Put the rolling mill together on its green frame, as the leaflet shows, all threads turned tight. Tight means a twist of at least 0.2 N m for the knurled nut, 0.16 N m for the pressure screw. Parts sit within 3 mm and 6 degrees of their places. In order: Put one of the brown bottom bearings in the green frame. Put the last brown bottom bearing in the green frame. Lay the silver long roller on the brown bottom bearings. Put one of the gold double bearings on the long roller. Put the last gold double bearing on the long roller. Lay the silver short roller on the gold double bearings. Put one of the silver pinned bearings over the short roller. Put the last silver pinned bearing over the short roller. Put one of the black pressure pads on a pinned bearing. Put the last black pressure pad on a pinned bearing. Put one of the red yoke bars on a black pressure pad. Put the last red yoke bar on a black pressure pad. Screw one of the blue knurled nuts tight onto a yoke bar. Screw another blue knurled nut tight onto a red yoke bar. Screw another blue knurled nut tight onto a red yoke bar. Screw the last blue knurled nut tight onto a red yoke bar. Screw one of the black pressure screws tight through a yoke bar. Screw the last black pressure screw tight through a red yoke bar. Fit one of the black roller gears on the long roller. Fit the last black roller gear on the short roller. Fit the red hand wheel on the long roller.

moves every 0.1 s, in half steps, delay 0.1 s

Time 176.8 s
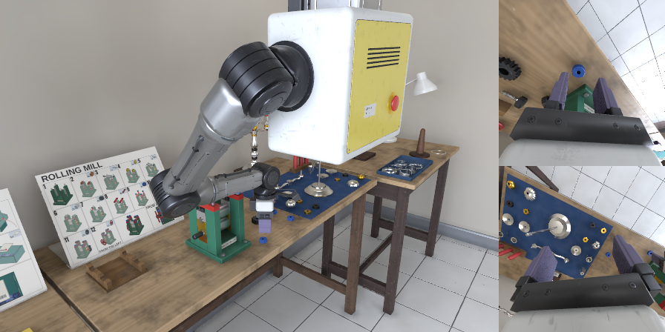C519 R560578578537593496488500401094e606483581 L510642505500600500498500400043e454584446

L498524501502494501500
L500518500
L500508500
hold
hold
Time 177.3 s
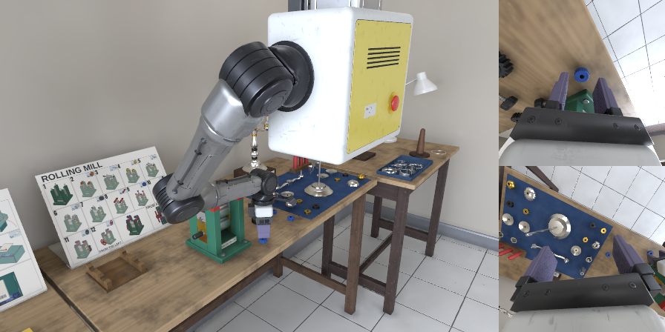C519 R560578578537593496488500401094e606483581 L509646506500600500506500400043e456586445

hold
L500516500
L498530501
L500534500
L500530500
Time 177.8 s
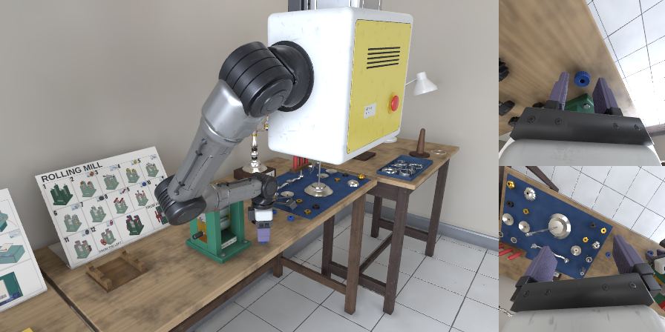C519 R560578578537593496488500401094e606483581 L509651506500600500506500400043e457587445

L500518500
hold
hold
L498500499498500499460
L498500499498500499460
L500500500500500500460
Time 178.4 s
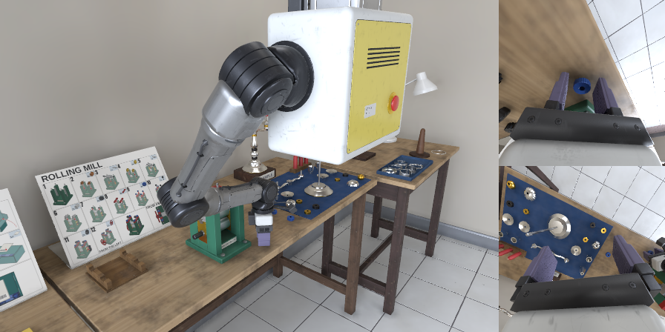C519 R560578578537593496488500401094e606483581 L509654506500600500506500400043e459588444

L500500500502500501460
L500500500
Le496494505
hold
hold
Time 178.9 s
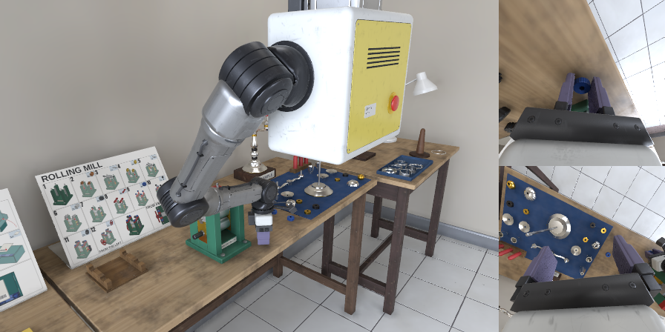C519 R560578578537593496488500401094e606483581 L509654506500600500506500400026e458588444

hold
L500464500500496500500
L500426500500490500500
L499404502500486500500e475480507
L500396500498482499500e478478512
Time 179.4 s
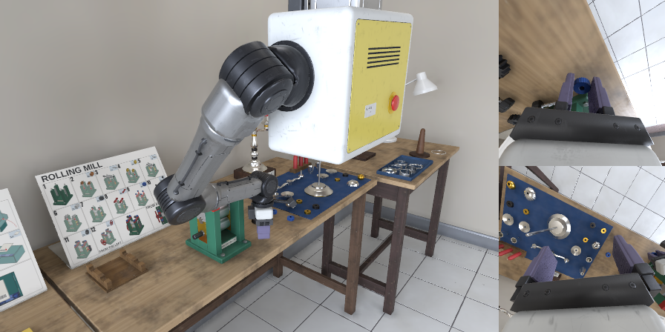C519 R560578578537593496488500401094e606483581 L508646506500600501510501400026e456586444

L499392502498480499500e481480513
L498394501500480500500e485480516
L481398507499482502500e480476517
L464404514498482501500e476470516
L446414521498480499500e469466512
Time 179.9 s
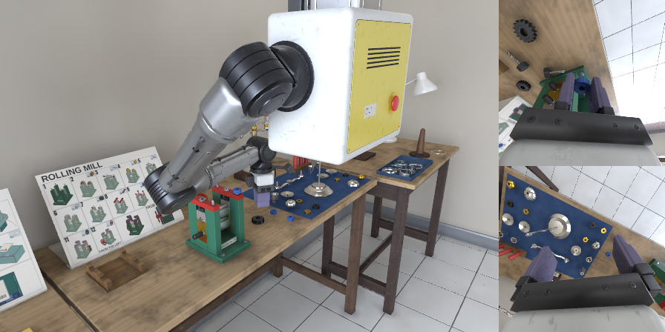C519 R560578578537593496488500401094e606483581 L507617507500600501527501404026e450580448

L431424527500480500500
L420438530500480500500
L415450533500482500500
L408466535500482500500
L408480535500482500500
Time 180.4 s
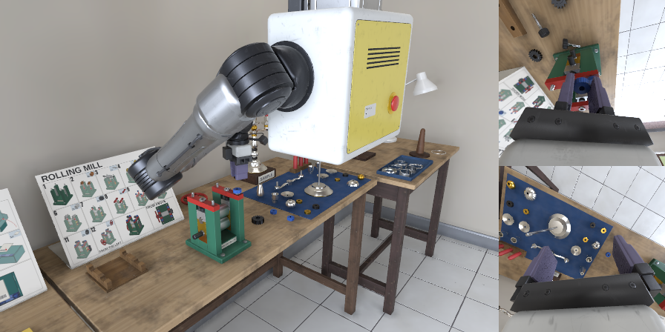C519 R560578578537593496488500401094e606483581 L488598514500600500544500410026e442571449

L429506527501484502500e480482492
L455530518501488502500e491496489
L479536508e500506492
L496530501500498500500e504510493
L500518500
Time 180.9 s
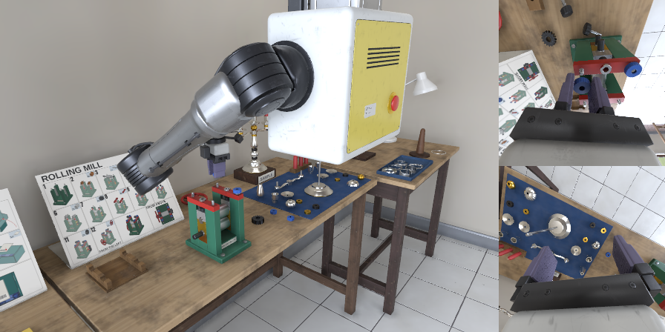C519 R560578578537593496488500401094e606483581 L471601520500600500555500416026e438568447

L500508500
hold
hold
hold
L500508500
L500516500
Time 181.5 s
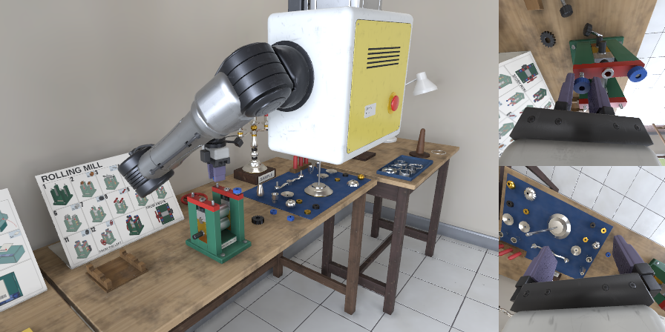C519 R560578578537593496488500401094e606483581 L471603520500600500555500417026e438569446

L500520500
L500518500
L500510500
hold
hold
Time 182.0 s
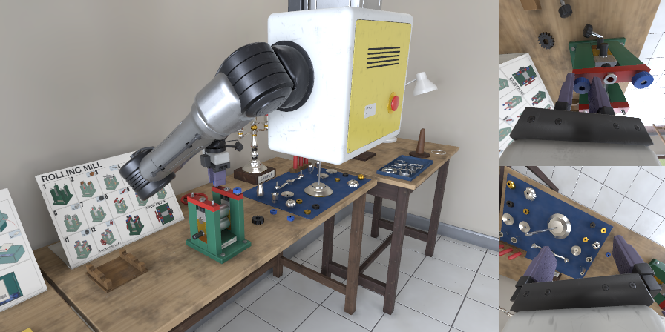C519 R560578578537593496488500401094e606483581 L471607520500600500555500417026e439570446

L500502500500544500500
L500502500500588500500
L500502500500604500500e474462509
L500502500500606500500
L500502500500606500500
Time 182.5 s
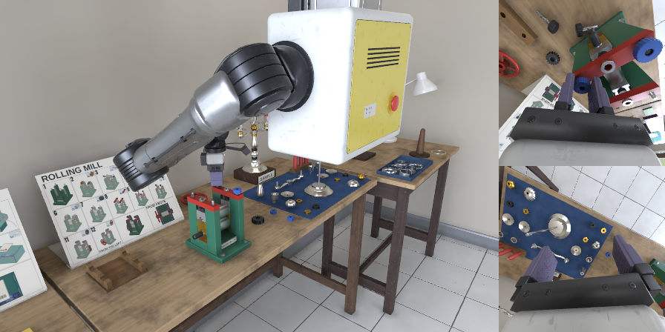C519 R560578578537593496488500401094e606483581 L471607520500600500496500400026e435565447

L500502500499604502500
L500502500499604502500e484464510
L500502500500606500500
L500502500500604500500
L500502500500604500500
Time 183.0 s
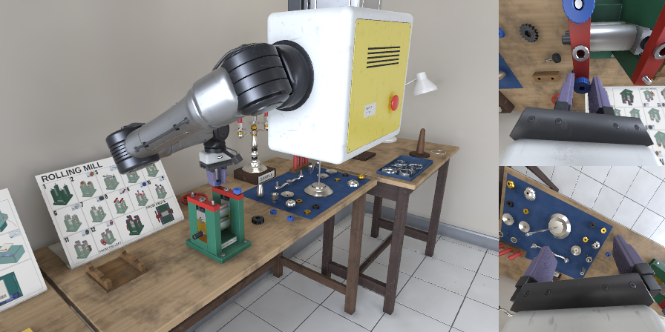C519 R560578578537593496488500401094e606483581 L471607520500600500414500449026e431556449

L500502500499606502500
L500502500499606502500e490468512
L500502500500604500500
L500502500500604500500
L500502500499606502500
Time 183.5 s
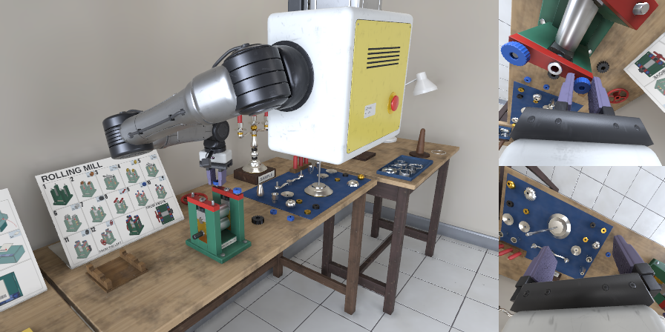C519 R560578578537593496488500401094e606483581 L471607520500600500410500544026e428548452

L500502500499606502500e495470511
L500502500500604500500
L500502500500604500500
L500502500501604502500
L500502500501606502500
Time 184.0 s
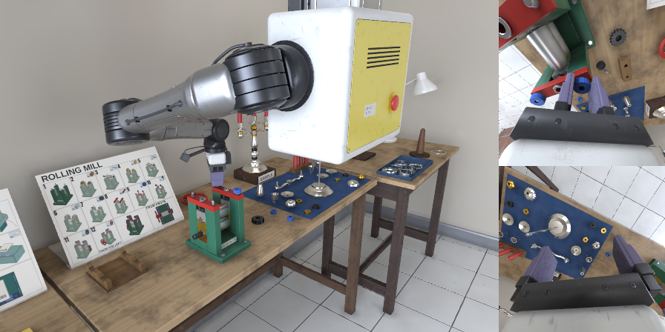C519 R560578578537593496488500401094e606483581 L471607520500600500488500599026e427542454

L500502500500606500500e498472512
L500502500500606500500
L500502500500604500500
L500502500500604500500
L500502500500606500500
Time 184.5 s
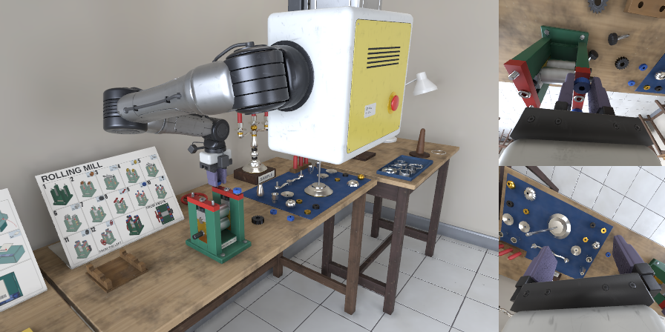C519 R560578578537593496488500401094e606483581 L471607520500600500577500564026e427535457

L500502500500606500500
L500502500500604500500e503480511
L500502500500598500500
L500502500502562501500
hold
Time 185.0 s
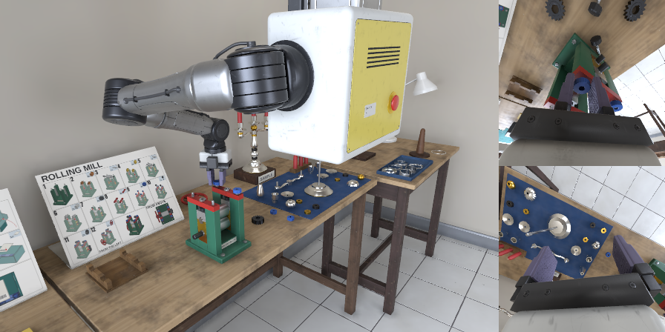C519 R560578578537593496488500401094e606483581 L471607520500600500597500476026e427530459

L500502500500502500500
hold
L500502500500500500510
L500502500500500500508
hold
hold
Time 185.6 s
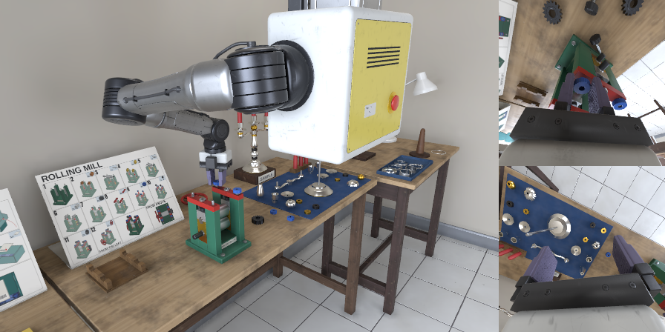C519 R560578578537593496488500401094e606483581 L471607520500600500596500472031e427530459

L502500501500492500500
L502500501500454500500
L502500501500414500500
L500500500500398500500e499512496
L500500500500394500500
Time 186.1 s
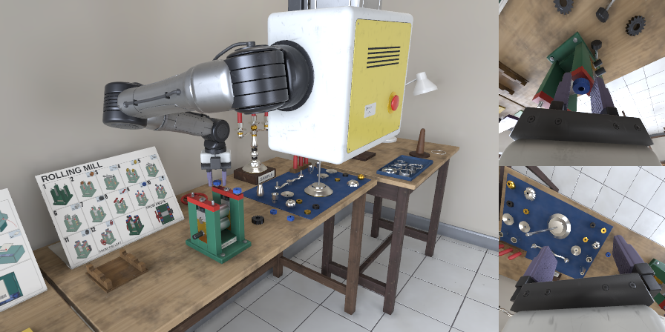C519 R560578578537593496488500401094e606483581 L472608520500600500599500515034e427532458

L499498502500394500500
L500500500500394500500
L500500500500394500500
L500500500500394500500
L500500500500394500500e500518492
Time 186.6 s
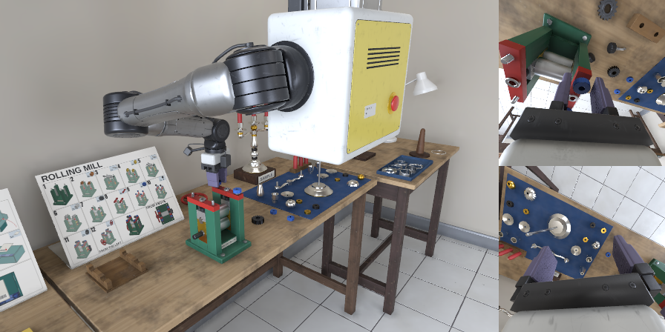C519 R560578578537593496488500401094e606483581 L472607520500600500541500591034e427537456

L500502500500394500500
L500500500500394500500
L500500500500394500500
L500500500500394500500e503520490
L500502500500394500500
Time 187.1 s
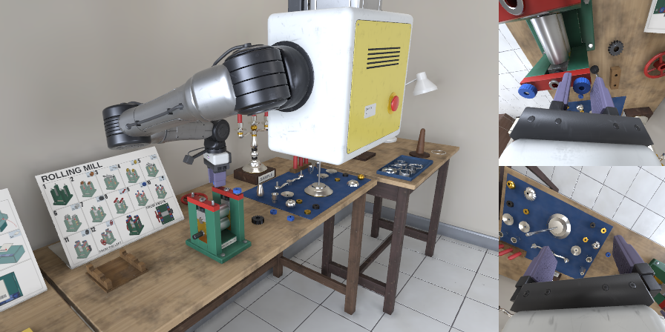C519 R560578578537593496488500401094e606483580 L471607520500600500444500583034e427544454

L500500500500394500500
L500500500500394500500
L500500500500394500500
L500502500502394501500e507524492
L500502500502394501500
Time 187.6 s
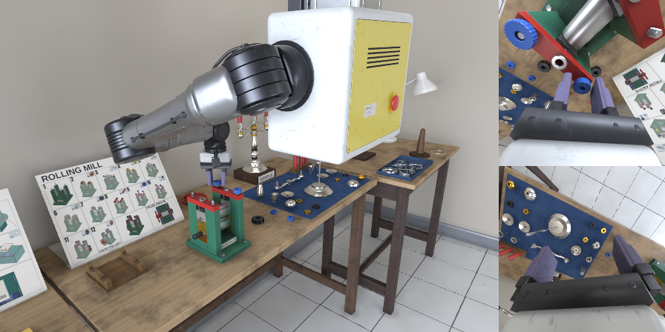C519 R560578578537593496488500401094e606483581 L471608520500600500400500497034e429551451

L500500500500394500500
L500500500501394498500
L500500500501394498500e511528491
L500500500500394500500
L500500500500394500500
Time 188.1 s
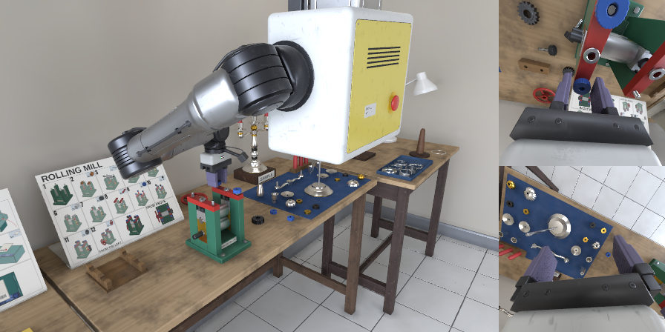C519 R560578578537593496488500401094e606483581 L471608520500600500449500414034e432559448

L502500501500394500500
L500500500500402500500e517528493
L500500500500440500500
L500500500500480500500
hold
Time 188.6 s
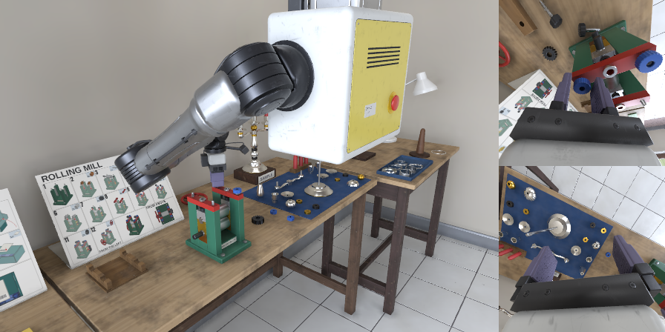C519 R560578578537593496488500401094e606483581 L471607520500600500524500403034e436566447

L500500500500500500466
L500500500
hold
hold
hold
hold
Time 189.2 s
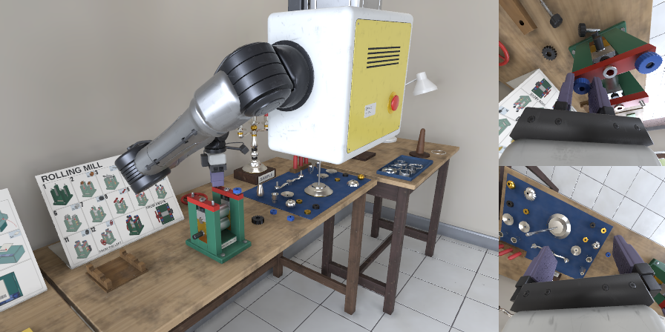C519 R560578578537593496488500401094e606483581 L471607520500600500524500403027e436566446

L500500500500508500500
L500500500500544500500
L500500500500582500500
L500500500500600500500
L500500500500602500500e481464509
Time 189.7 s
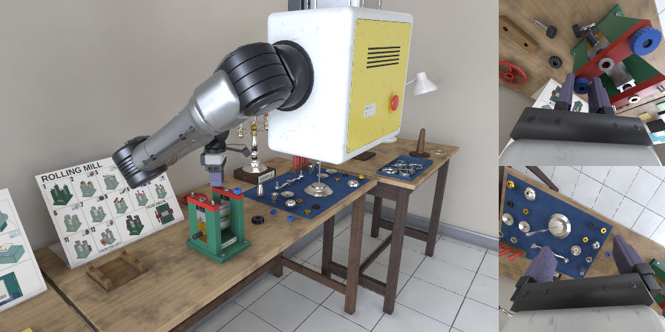C519 R560578578537593496488500401094e606483581 L471607520500600500482500402026e435564447

L500500500500602500500
L500500500500602500500
L500500500500604500500
L500500500502604501500e486466511
L500500500502602501500
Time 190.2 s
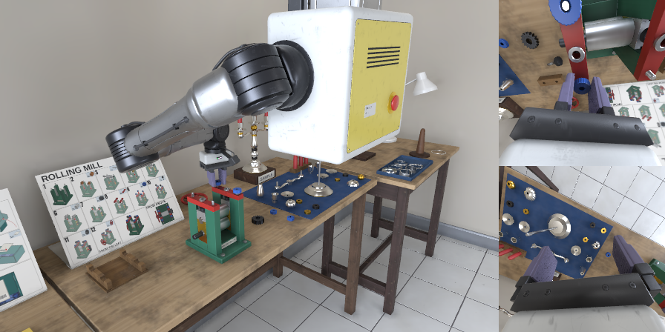C519 R560578578537593496488500401094e606483581 L471608520500600500409500460026e431555450

L500500500500602500500
L500500500499604502500
L500500500499602502500
L500500500500602500500
L500500500500604500500e494468513
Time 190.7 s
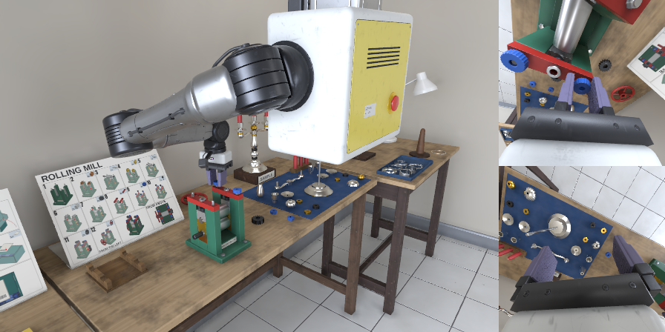C519 R560578578537593496488500401094e606483581 L471608520500600500410500544026e428548452

L500500500499604502500
L500500500499602502500
L500500500500604500500
L500500500500604500500
L500500500500604500500
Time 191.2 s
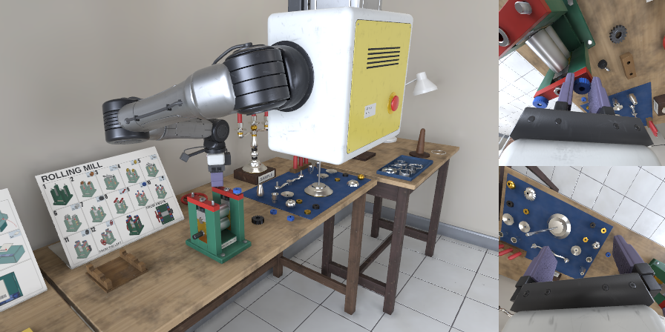C519 R560578578537593496488500401094e606483581 L471608520500600500497500600026e427541455

L500500500502602501500e499476510
L500500500502602501500
L500500500500602500500
L500500500500602500500
L500500500500604500500e501478511
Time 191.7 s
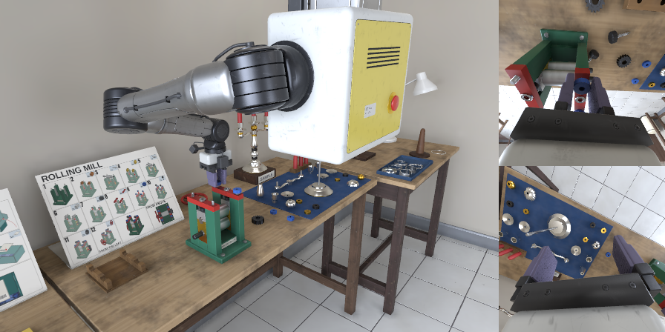C519 R560578578537593496488500401094e606483581 L471608520500600500581500559026e427535457

L500500500500604500500
L500500500500602500500
L500500500500602500500
L500500500500596500500e503484509
L500500500500560500500
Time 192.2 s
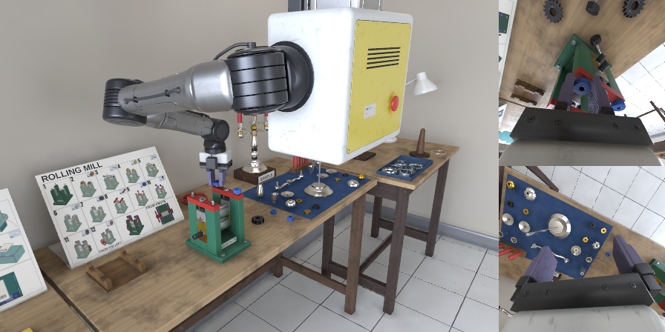C519 R560578578537593496488500401094e606483580 L471608520500600500597500475026e427530459

L500500500500522500500
hold
hold
L500500500500500500510
L500500500502500501508
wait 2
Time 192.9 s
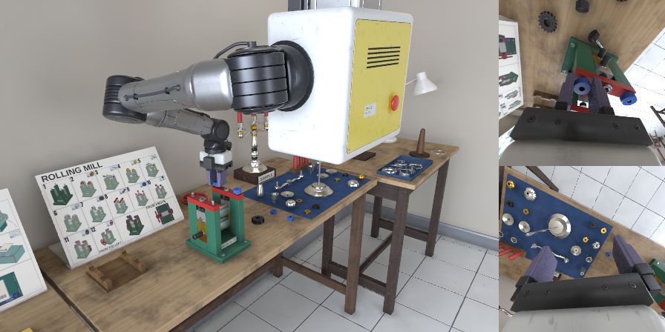C519 R560578578537593496488500401094e606483581 L471608520500600500587500450026e427529460

hold
hold
L500500500500492500500
L500500500500454500500
L500500500500414500500
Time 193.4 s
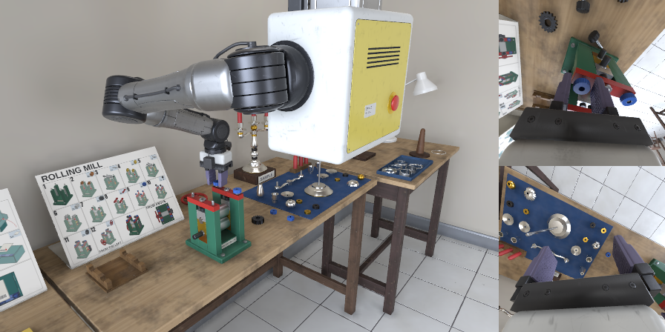C519 R560578578537593496488500401094e606483581 L471608520500600501588500452034e427529460

L500500500500396500500e499512496
L500502500500392500500
L500500500500390500500
L500500500500390500500
L502500501501392498500
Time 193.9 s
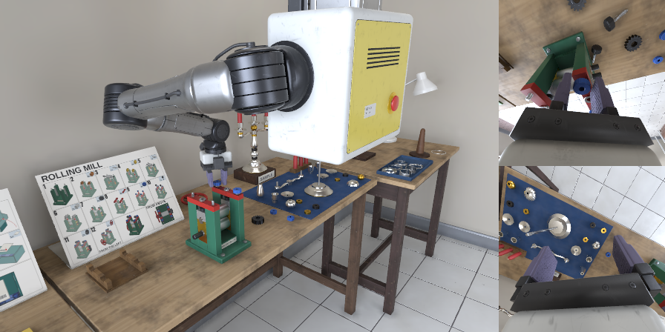C519 R560578578537593496488500401094e606483581 L471608520500600500591500542034e427533458

L500500500501392498500e498514491
L501500498500392500500
L500500500500392500500
L500502500500392500500
L500502500500392500500
